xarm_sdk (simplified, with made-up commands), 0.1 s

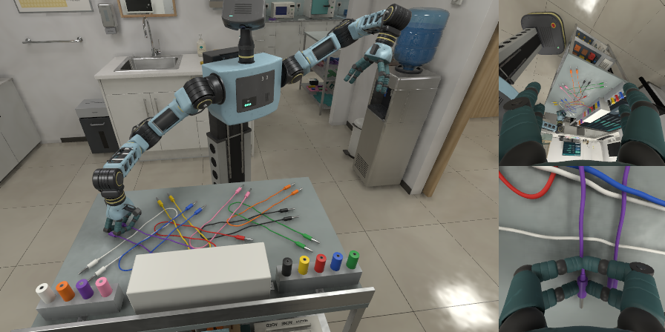R 193 -628 0, 0 0 -100, 49 -87 0, 0, tips 19 -4 107, 19 6 107, -19 11 107, -19 -10 106. L 452 226 406, -1 -40 -91, 100 -3 0, 112, tips 19 66 131, 19 -66 131, -19 -66 131, -19 66 131. Base. Camera 991 -684 734, -66 49 -57, 60 80 -1
right.set_servo_cartesian([192.9, -628.2, -0.5, -179.8, 0.0, 29.3])
right.set_gripper_position(0)
right.move_thumb(18.6, -4.2, 107.1)
right.move_index(18.6, 6.0, 107.2)
right.move_middle(-18.6, 11.4, 106.6)
right.move_ring(-18.6, -10.4, 106.5)
left.set_servo_cartesian([452.2, 226.0, 406.0, -180.0, 23.9, 88.3])
left.set_gripper_position(850)
left.move_thumb(18.6, 66.1, 131.0)
left.move_index(18.6, -66.1, 131.0)
left.move_middle(-18.6, -66.1, 131.0)
left.move_ring(-18.6, 66.1, 131.0)
base.move(0.0, 0.0, 0.0)

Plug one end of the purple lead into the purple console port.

right.set_servo_cartesian([223.6, -620.5, 35.7, -180.2, -0.1, 36.3])
right.set_gripper_position(2)
right.move_thumb(18.6, 10.9, 93.1)
right.move_index(18.6, -15.7, 83.2)
right.move_middle(-18.6, -10.4, 84.0)
right.move_ring(-18.6, 10.8, 83.8)
left.set_servo_cartesian([452.1, 226.2, 405.9, -179.9, 23.9, 88.2])
